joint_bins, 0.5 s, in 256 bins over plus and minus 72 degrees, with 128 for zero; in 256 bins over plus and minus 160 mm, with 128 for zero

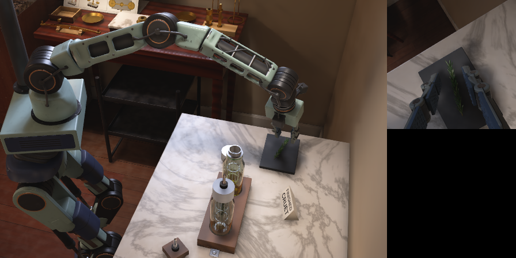R joints 4 64 -27 52 50 66 92, 741 -88 924, 24 30 -92, 79 -61 0, 40. Torso joints 378. Base. Camera 338 -1117 1869, 8 75 -66, 100 -10 1

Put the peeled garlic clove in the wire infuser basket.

128 132 130 129 129 124 126 75 128 128 128 128
